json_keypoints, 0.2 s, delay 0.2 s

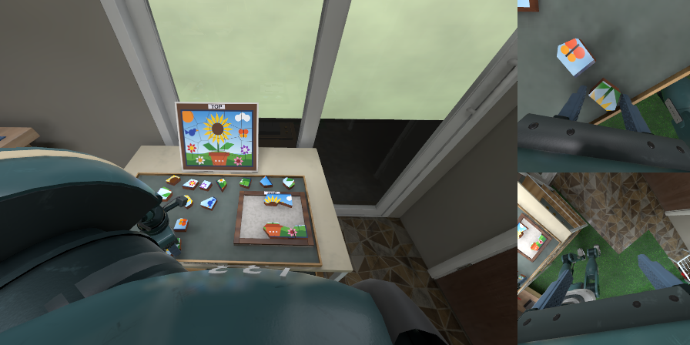R 362 -316 1281, 0 0 -100, 0 -100 0, 110. L 160 397 802, 0 -1 -100, -31 -95 1, 57. Base. Head 32 46. Camera 98 43 1368, 59 37 -72, 53 -85 0
{"right": {"points": [361.7, -316.1, 1401.0, 361.7, -251.0, 1281.1, 361.8, -381.0, 1281.0]}, "left": {"points": [160.5, 397.7, 922.4, 148.2, 360.7, 802.6, 172.1, 433.5, 802.2]}, "base": [0.0, 0.0, 0.000], "head": [0.557, 0.802]}

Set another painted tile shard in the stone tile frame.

{"left": {"points": [160.3, 397.9, 922.6, 150.3, 367.6, 802.8, 169.8, 426.8, 802.4]}, "base": [-0.2, 0.1, 0.000], "head": [0.556, 0.801]}
